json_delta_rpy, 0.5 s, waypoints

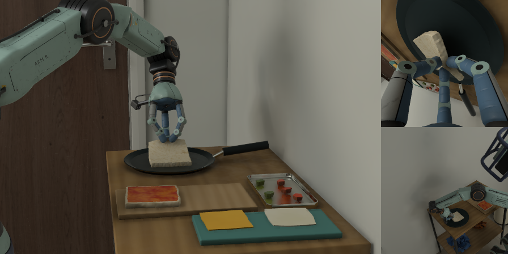R 421 342 54, -5 -56 -83, 90 33 -28, 8, tips 0 -12 146, 10 6 146, -10 6 145. Base. Camera 143 -1168 457, 21 95 -24, 98 -22 0

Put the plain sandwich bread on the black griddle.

{"arm": {"position": {"x": 1.4, "y": 6.6, "z": -14.9}, "rotation": {"roll": -0.1, "pitch": 0.0, "yaw": -0.1}, "grip": 0.25, "thumb": {"thumb_x": 0.0, "thumb_y": -11.8, "thumb_z": 1.2}, "index": {"index_x": 9.9, "index_y": 6.0, "index_z": 1.2}, "middle": {"middle_x": -10.8, "middle_y": 6.0, "middle_z": 2.1}}, "base": {"forward": 0.0, "left": 0.1, "turn_left": 0.0}}
